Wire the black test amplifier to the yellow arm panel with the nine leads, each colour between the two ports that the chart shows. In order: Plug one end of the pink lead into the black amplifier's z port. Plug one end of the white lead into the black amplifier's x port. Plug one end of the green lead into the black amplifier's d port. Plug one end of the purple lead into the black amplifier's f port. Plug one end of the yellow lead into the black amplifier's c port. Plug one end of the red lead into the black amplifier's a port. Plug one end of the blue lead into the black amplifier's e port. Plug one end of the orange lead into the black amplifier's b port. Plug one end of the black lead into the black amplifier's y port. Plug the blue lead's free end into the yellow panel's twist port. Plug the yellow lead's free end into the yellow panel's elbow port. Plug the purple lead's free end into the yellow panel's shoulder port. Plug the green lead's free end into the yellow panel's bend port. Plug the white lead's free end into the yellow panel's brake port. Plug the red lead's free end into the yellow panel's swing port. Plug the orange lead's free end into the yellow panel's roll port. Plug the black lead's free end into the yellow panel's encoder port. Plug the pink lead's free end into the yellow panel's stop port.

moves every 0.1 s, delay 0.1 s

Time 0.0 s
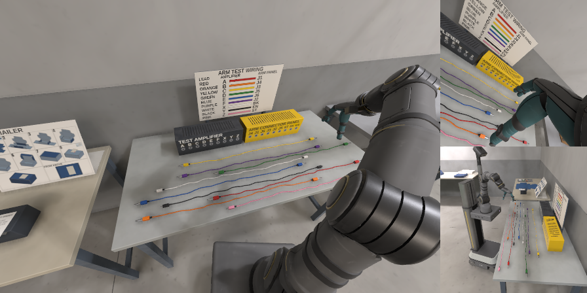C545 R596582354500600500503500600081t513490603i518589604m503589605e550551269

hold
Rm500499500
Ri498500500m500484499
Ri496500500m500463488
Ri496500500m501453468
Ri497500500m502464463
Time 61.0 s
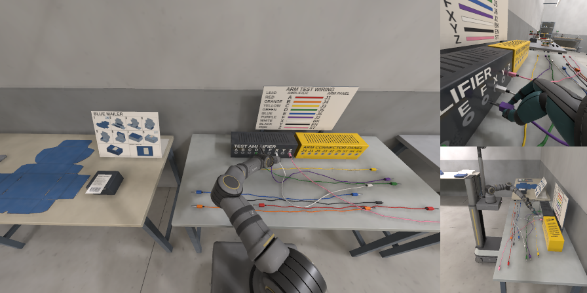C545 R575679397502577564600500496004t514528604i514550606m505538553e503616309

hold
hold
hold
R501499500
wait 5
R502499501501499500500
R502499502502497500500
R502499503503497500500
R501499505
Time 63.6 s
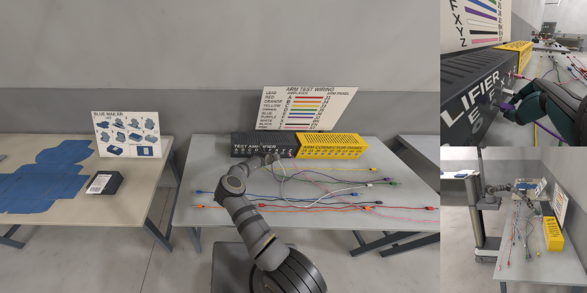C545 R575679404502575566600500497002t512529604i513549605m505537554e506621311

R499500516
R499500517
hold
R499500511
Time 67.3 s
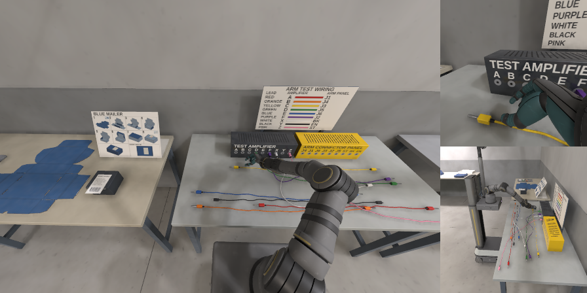C545 R536681392430571509512499599014t512520605i513558606m505536562e574597305

hold
hold
hold
hold
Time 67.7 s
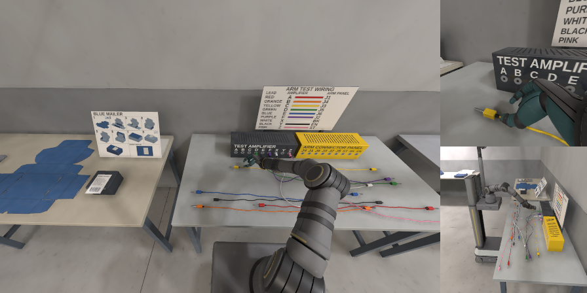C545 R535682392430571505507500600014t512520605i513558606m505536562e573598306

hold
hold
hold
hold
R499500500
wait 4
R492503500500499500500
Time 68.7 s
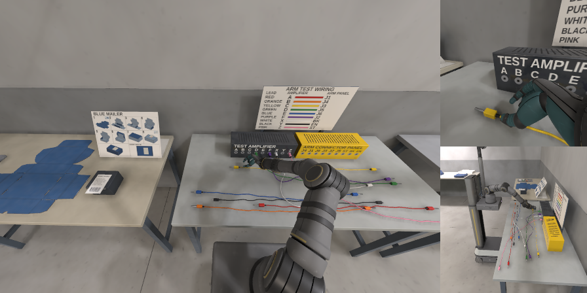C545 R534682392430571505507500600014t512520605i513558606m505536562e573598306

R485507500500498500500
R476513500500496501500
R472516500500496501500
R475518501
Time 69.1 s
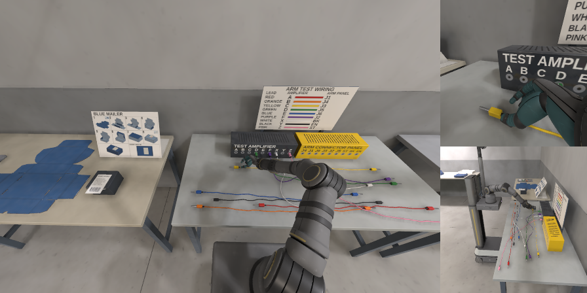C545 R530684392429571503504500600014t512520605i513558606m505536562e572599307

R480518500500498500500
R489513500
hold
hold
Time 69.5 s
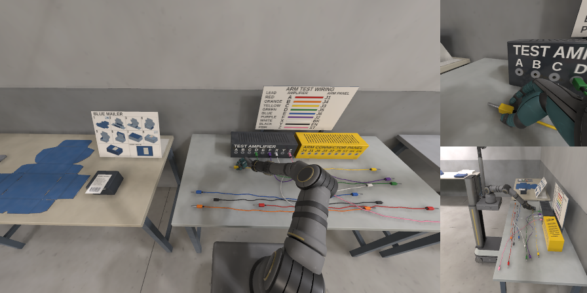C545 R524689392429571501502500600014t512520605i513558606m505536562e570604309

hold
hold
Rt500504500i499496500
Rt500506500i500494500
Ri500494500
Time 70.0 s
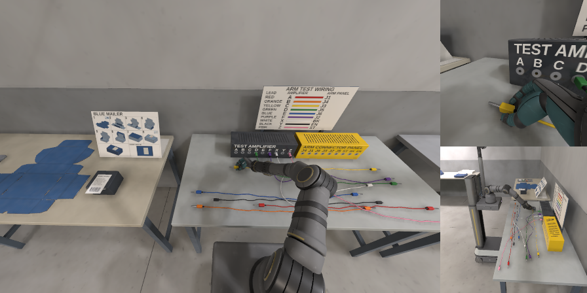C545 R524690392429571501502500600010t512523605i513555606m505536562e570604309

Rt500505500i501493500
Rt500505500i501494500
Rt500505500i501493500
Rt500504498i500495498
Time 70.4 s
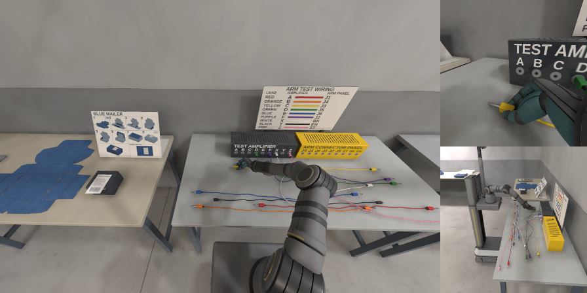C545 R524690392429571501502500600004t513527605i513550607m505536562e570604309

Rt501508497i501491496m500500498
Rt501511496i502489495m500500497
Ri502490496
Rt501512497m500500497
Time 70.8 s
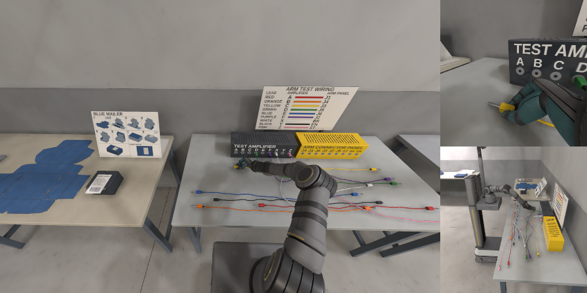C545 R524690392429571501502500600003t513527604i514549605m505537559e570604309

Rt501511497
Rm500500497
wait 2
R505489500m500500498
R511477501500502500500e504482493
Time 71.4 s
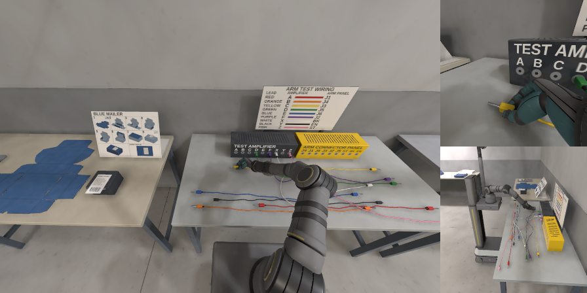C545 R524690392429571501502500600003t512528604i514549605m506537556e570604309

R519466501500507500500e510473486
R523461500500512499500m500501498e517471480
R520469499500515499500
R514480499500515499500
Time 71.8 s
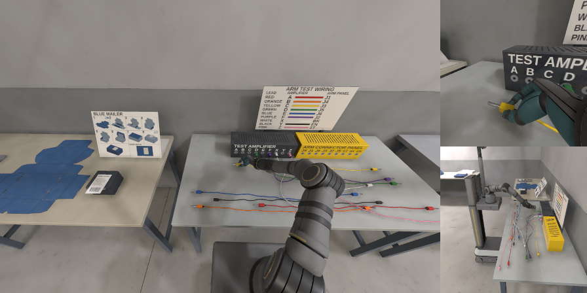C545 R528682392430571505507500600003t512528604i514549605m506537554e572598306

R504494495498513500500e518500486
R501500495497512500500e482478503
R503497497499516500500e456461512
R507494500500521498500
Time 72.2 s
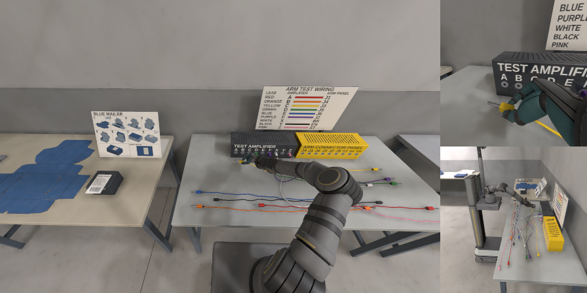C545 R531679391431571514522502597004t512527604i514549605m506538553e574592303

R512491503501527498500
R513492502501529497500
R512494501500529497500
R510494500500529497500
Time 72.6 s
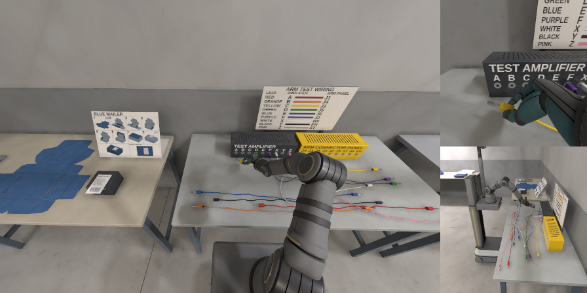C545 R533677392438572531545501589004t512527604i514549605m506538553e557582306

R510495499499529498500t502511497
R509495499499529498500
R508496499499529499500
R507496499499529499500
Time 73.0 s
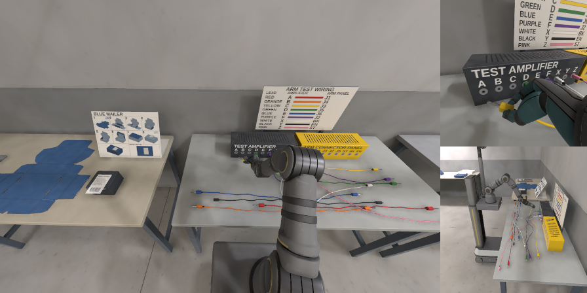C545 R537676392451574546569501573004t513528605i514549605m506538553e543578306

R506496499499529499500
R506497499499529499500
R506497499499529499500
R506497500499529499500
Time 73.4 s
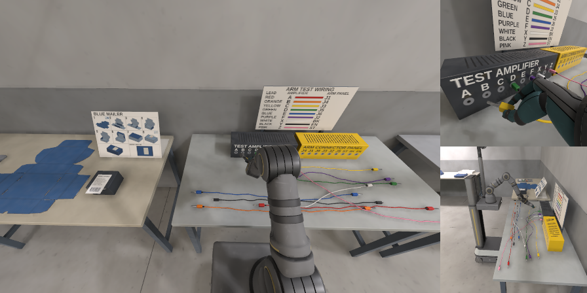C545 R539675392464575556585500553004t513528605i514549605m506538553e532577306

R505496500499529499500
R504496501499529499500
R504497501498528500500
R504500501498527500500
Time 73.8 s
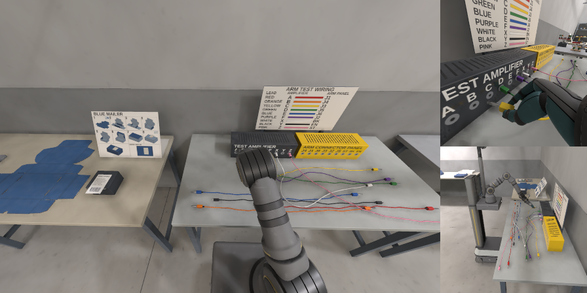C545 R542673393486575564597499523004t513528605i514549605m506538553e518580304

R504508504497523501500
R504517509498518500500
R503520514
R502517517499506500500
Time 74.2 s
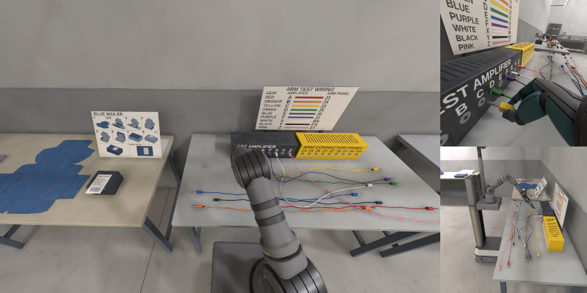C545 R543675394500577564600500500004t513528605i514549605m506538553e518586308

R501511515
hold
hold
hold
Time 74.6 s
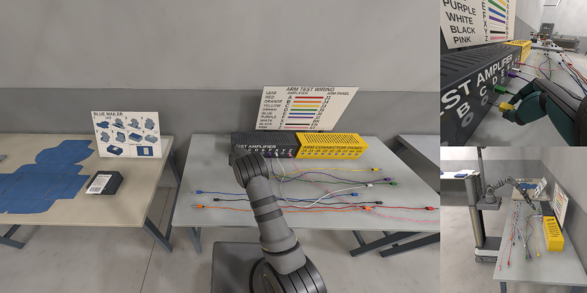C545 R544679398503577563600500496004t513528605i514549605m506538553e520591311

hold
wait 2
R501499501500502500500
R501499502499504500500
R501499504
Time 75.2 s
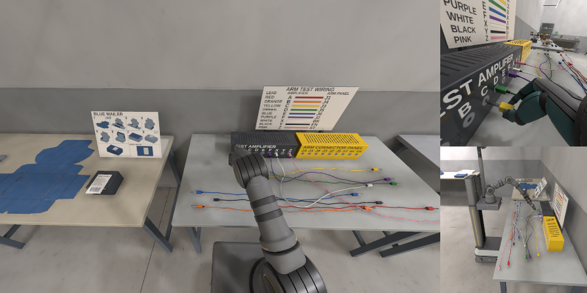C545 R544679399503577564600500495004t513528605i514549605m506538553e520591311

R500500505t503511497i501490497
R501499506
R501499507
hold
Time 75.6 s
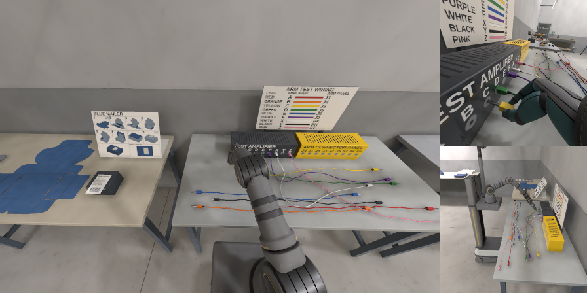C545 R544679400505578563600500493003t514528605i513550606m506538553e521593312

hold
hold
hold
R501500505500501500500t501513495i502486495
R500500510501501500500t502521491i504479490m500500501
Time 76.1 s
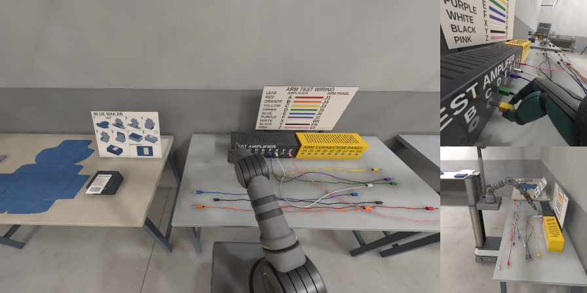C545 R544679401505578563600500493003t513528604i513550606m506538553e521593312

R499500513501502500500t503526488i505474487
R498499514501503500500m499500500
R498499515i505474487m500500499
R499500515
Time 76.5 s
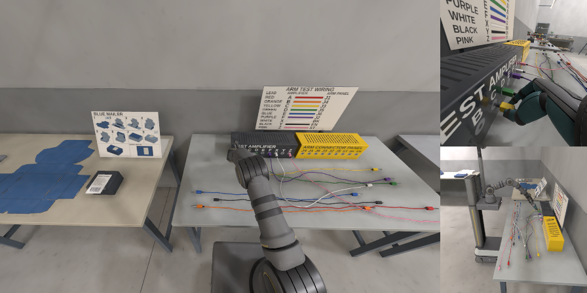C545 R544679405507577563600499490002t512529604i513549606m505538553e522597314

R499500516
R500500517
R500500515
hold
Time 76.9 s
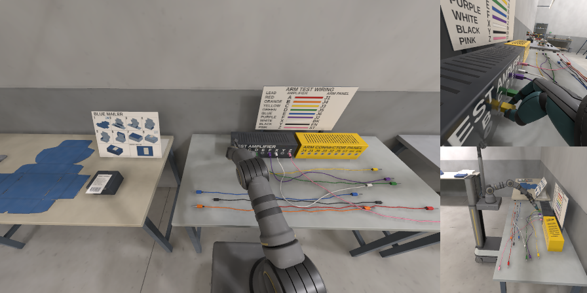C544 R551677412507577563600499491002t511530604i513550606m506538553e531598320

hold
Rt508524489
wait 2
R500500504501498501500t505513496i503486495
R501499501t499500500i500499500
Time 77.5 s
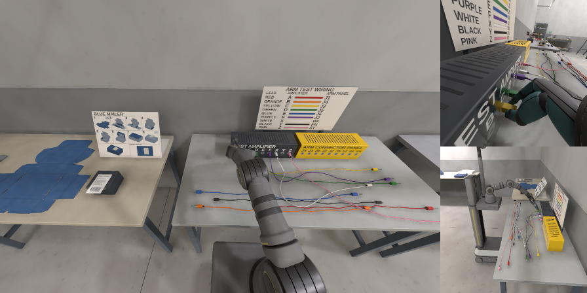C544 R551677413506577563600499491001t509530603i513550606m506538553e532599320

R502494495500497501500t500499500i500501500
R502488488500497500500t500498500i499501500
R503480476500494500500t501498500i500501500e492461484
R505476466501490499500t501498500i500502500
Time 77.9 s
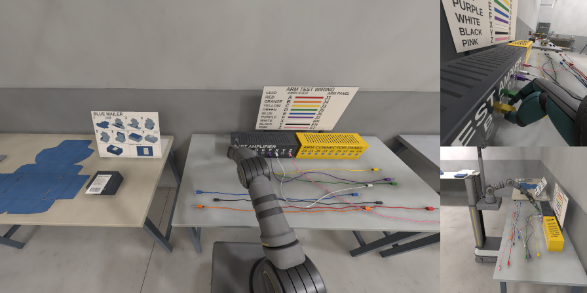C545 R544677406504577563600500493005t509527604i513552606m506538553e523595313

R508480460502484499500t502493500i500507499m500499504
R510488458502480500500t502494500
R512496458501477501500t502495500i499504499m500499506
R514501458500476501500t502498501i500501500m500500505e498471479
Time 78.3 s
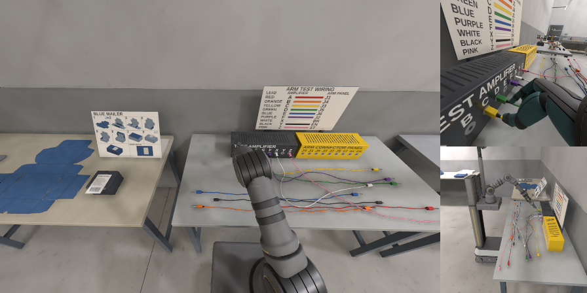C545 R546671395494575566599499511014t511521604i513558605m506536557e518581305

R514504457499476501500m500500505e520471485
R514504457499475501500
R512504458500473501500
R510502460501472502500
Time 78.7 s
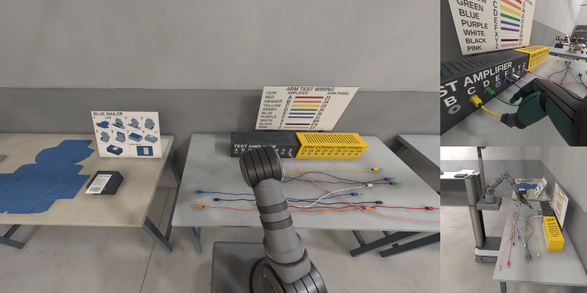C545 R550672382478576562594499535015t512520605i513558605m506536562e526573301

R509501461501472502500
R509501462501472502500
R510501462502472502500
R510503462502472502500
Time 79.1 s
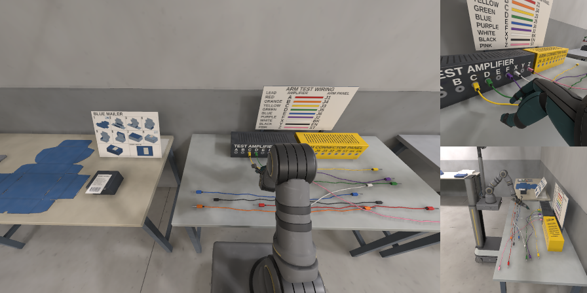C545 R552673370461575554581499559015t512520605i513558605m506536562e540568298

R510504462502472502500
R510505461501472502500
R511507461501472502500
R512508461501472502500
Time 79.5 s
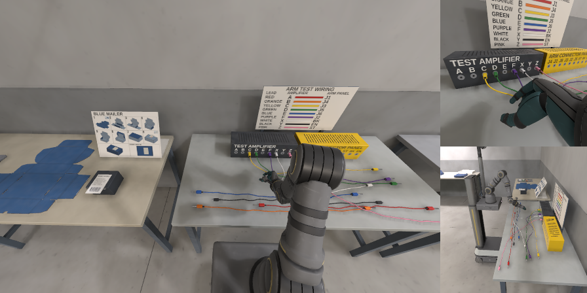C545 R555674359447573542561499579015t512520605i513558605m506536562e551568296

R512510462501472502500
R512510462501472502500
R512512462501472502500e525516505
R512512462500472502500
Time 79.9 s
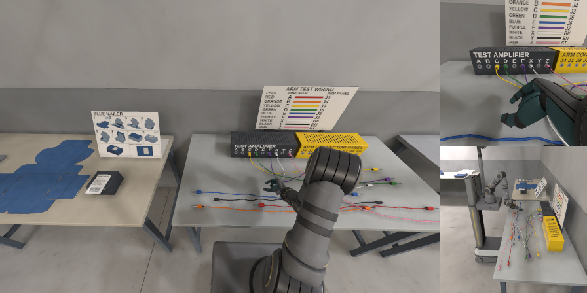C545 R558677347436572526537499593015t512520605i513558605m506536562e560571296

R511513463500473502500
R511513465500475502500
R509512470500479502500
R507510476500484501500
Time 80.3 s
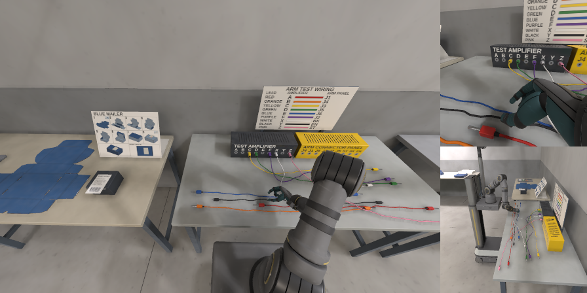C545 R560681336430571509512499599015t512520605i513558605m506536562e566577298

R504506485500489501500
R502503492
hold
hold
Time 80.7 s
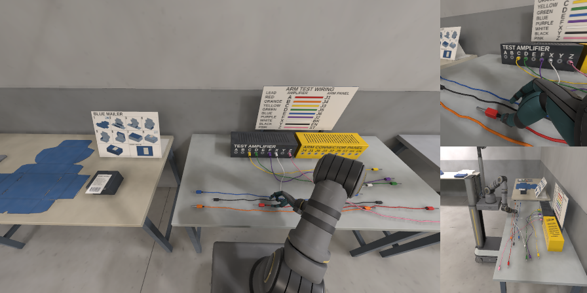C545 R561682332429570502503499600015t512520605i513558605m506536562e568579299

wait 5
R500500501
R500500502
hold
hold
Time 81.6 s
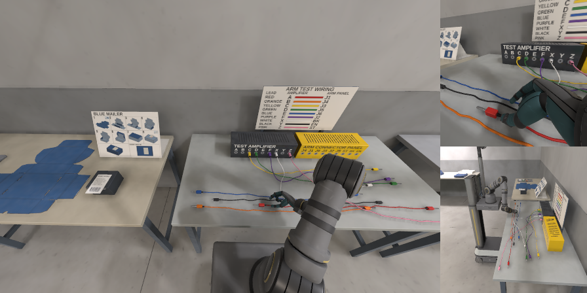C545 R561682332429570502502499600015t512520605i513558605m506536562e568579299

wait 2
R493503500
R486507500499500499500
R477513500
R473516501
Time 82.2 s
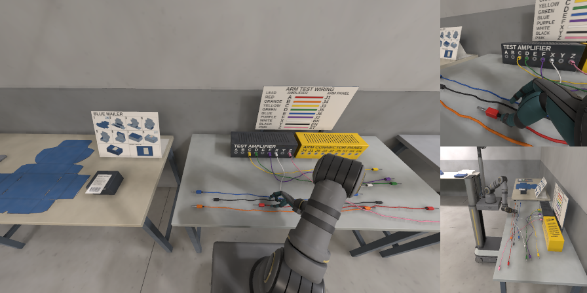C545 R559683332429571502502500600015t512520605i513558605m506536562e567580300

R476518501
R482517501
R490512500
R495507500
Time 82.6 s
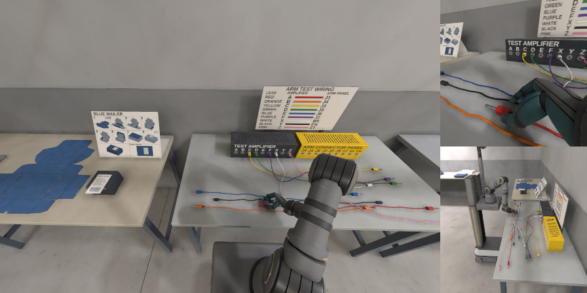C545 R553688332429571501502500600015t512520605i513558605m506536562e567582302

hold
hold
hold
Rt501504500i500497500
Rt501506500i500495500
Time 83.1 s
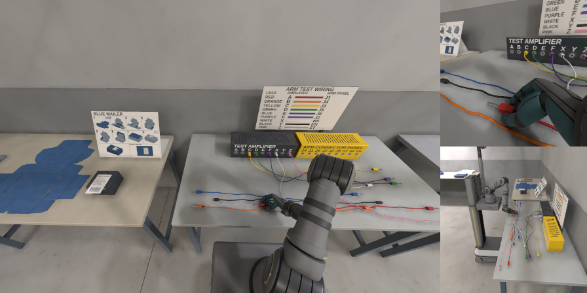C545 R552690332429571501502500600014t512521605i513558605m506536562e567583302

Rt500506500i500495500
Rt500506500i500494500
Rt499506500i500494500
Rt500506500i501494500
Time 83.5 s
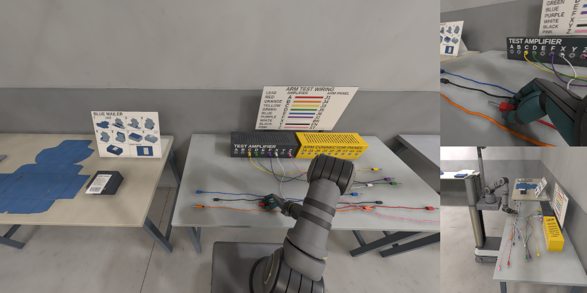C545 R552690332429571501502500600005t513527605i513552606m506536562e567583302

Rt500503499i500497499
Rt500507497i501493497m500500499
Rt501511496i502489496m500500497
Rt501511496
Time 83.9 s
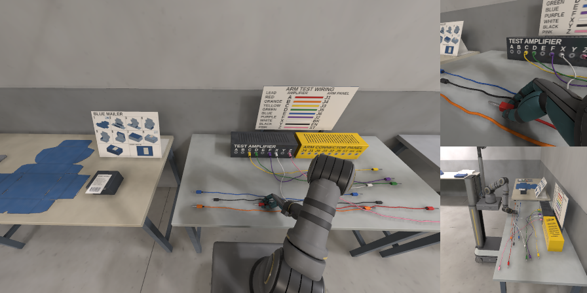C545 R552690332429571501502500600003t513528605i513551605m506537561e567583302

Rt501507498i501493498m500500497
Rt500504499i500496499m500500497
hold
hold
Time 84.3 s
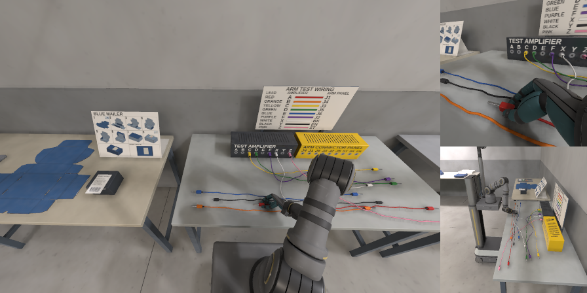C545 R552690332429571501502500600003t513528605i513551606m506537557e567583302

hold
hold
R498489506t501509497i501491497
R494478512500501500500t502511496i502490496m500501498
R489467523500506499500t502512496i502489496m500500498
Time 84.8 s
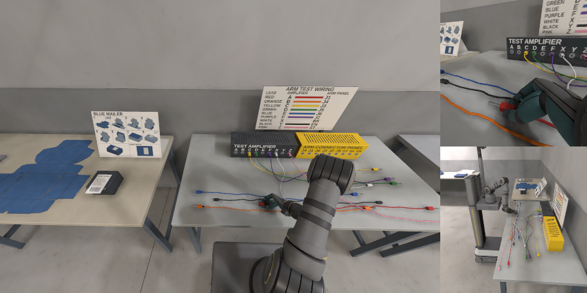C545 R551688333429571502502500600003t513529604i513551605m506537556e566581302

R484462530500511499500m500500498
R482468535500518499500t501511497m500500498
R482478535500523499500
R482488533500526499500
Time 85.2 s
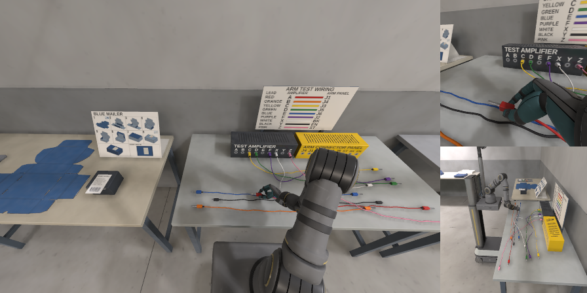C545 R547678343431572511517500599003t513529604i513551605m506537554e559572297

R482493532500528499500
R483496531500528499500t501513496i502487496m500501499
R483496531499528499500t502516494i503484494
R483497531499528498500t502518493i503482493
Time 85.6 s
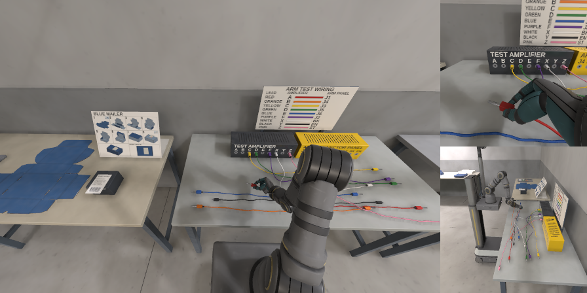C545 R542676353438572530543500590003t513529605i514550605m506538553e552569297

R482497531499529498500t502520492i503480492
R481497531499529498500t503521491i503478490
R481497531499529498500t503522491i504477490
R481497532499529499500
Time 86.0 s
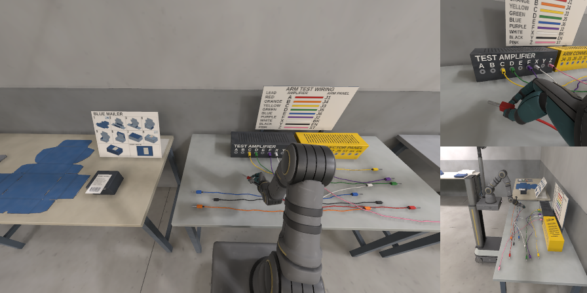C545 R537675363450574545567500574002t513530604i513550605m506538552e542568298

R481497532499529499500
R481497533499529499500
R481496533499528499500
R481496533499528499500
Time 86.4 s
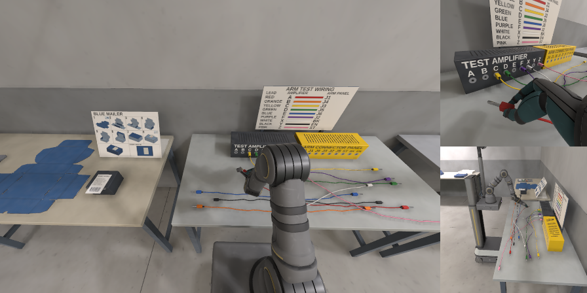C545 R532675373466575557586500551002t513530604i513550605m506538552e530570299

R480496533499528499500
R480497533499529499500
R479497534499528499500
R480498533498528500500t503520492i503481492
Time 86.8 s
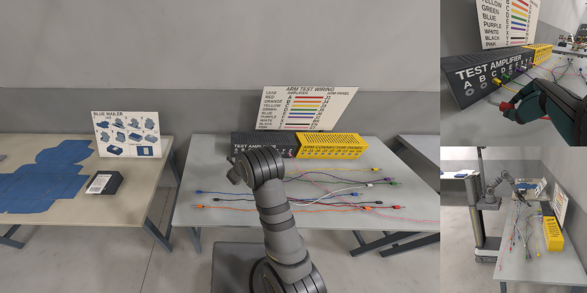C545 R527673383484575564597499525002t513530604i513550605m506538552e520576302

R482501532498527500500t503517493i503483493
R486510530498522501500t503519492i500480491
R490518528498516501500t507520492i496479489
R495519525499510501500t509522491i501477489
